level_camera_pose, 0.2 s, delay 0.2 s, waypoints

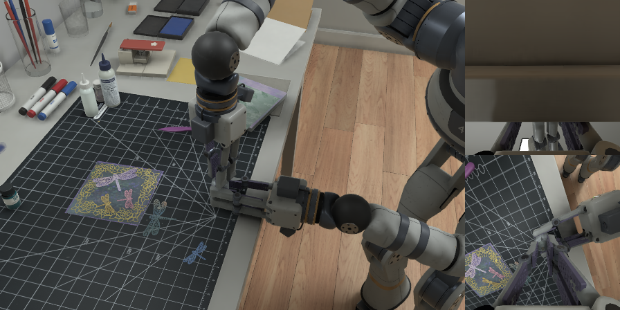R -25 578 595, 0 100 0, 79 0 -62, 15. L -19 623 593, -97 0 26, -26 0 -97, 29. Camera 648, 0 67 74, 100 0 0
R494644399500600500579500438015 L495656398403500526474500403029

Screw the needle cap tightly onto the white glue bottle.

R494645398500600500549500413000 L495656398403500526474500403024
